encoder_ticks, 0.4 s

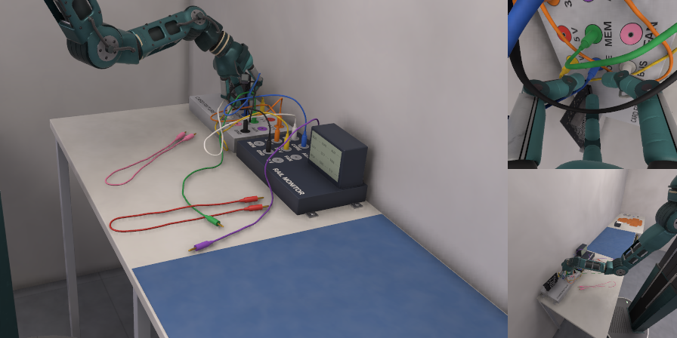R joints 4 21 78 -38 -55 -105, 630 -84 93, 44 2 -90, -45 87 -20, 26, tips 0 -20 153, 19 11 153, -18 10 153. Torso joints 779. Base. Camera -589 -1072 677, 71 54 -45, 63 -77 6
2089,2282,2933,1616,1418,856,26,0,-20,153,19,11,153,-18,10,153,779,0,0,2048

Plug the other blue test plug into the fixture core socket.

2125,2094,3277,1739,1334,1036,23,0,-19,152,18,10,152,-17,10,153,779,0,0,2048
